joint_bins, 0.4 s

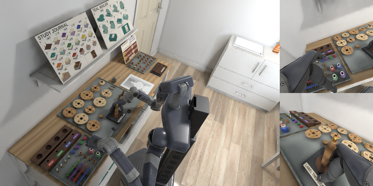R joints 69 27 -73 124 41 -84 27, 416 -124 38, -5 40 -92, 99 14 1, 55, tips 15 -2 124, 15 92 125, 6 44 74, -10 40 66, -21 39 59. L joints 84 87 -63 111 101 -75 26, 422 259 208, -6 -34 -94, -98 18 0, 96, tips 15 12 123, 21 -106 124, 4 -106 125, -13 -107 122, -28 -104 102. Torso joints 475. Base. Camera 206 867 1321, 4 -71 -70, -97 -21 15

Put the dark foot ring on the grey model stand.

109 151 147 134 143 118 149 185 128 122 127 128 135 128 128 128 128 128 128 128 128 128 128 128 128 128 128 128 128 128 255 128 128 128 128 128 128 128 128 128 128 128 128 128 128 128 128 128 128 128
